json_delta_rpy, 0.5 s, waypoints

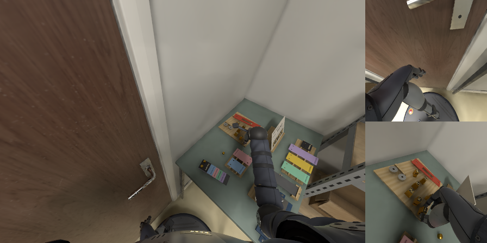R 531 -415 35, 0 0 -100, 77 -63 0, 6, tips 15 32 124, 16 61 126, 6 44 74, -10 41 66, -21 39 59. L 166 87 -5, 29 -31 -91, -40 -90 18, 96, tips 15 12 123, 21 -106 124, 4 -106 125, -13 -107 122, -28 -104 102. Base. Camera 128 -5 695, 66 -4 -75, -7 -100 0

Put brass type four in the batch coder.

{"right": {"position": {"x": 0.1, "y": -0.2, "z": 16.6}, "rotation": {"roll": 0.0, "pitch": 0.0, "yaw": 1.5}, "grip": 0.00, "thumb": {"thumb_x": 2.1, "thumb_y": 20.2, "thumb_z": -7.1}, "index": {"index_x": 3.2, "index_y": -17.5, "index_z": -7.6}, "middle": {"middle_x": 0.1, "middle_y": 0.2, "middle_z": -5.2}, "ring": {"ring_x": 0.0, "ring_y": 0.0, "ring_z": -4.6}, "little": {"little_x": 1.0, "little_y": 1.0, "little_z": -4.6}}, "left": {"position": {"x": -0.2, "y": 0.0, "z": 0.0}}}
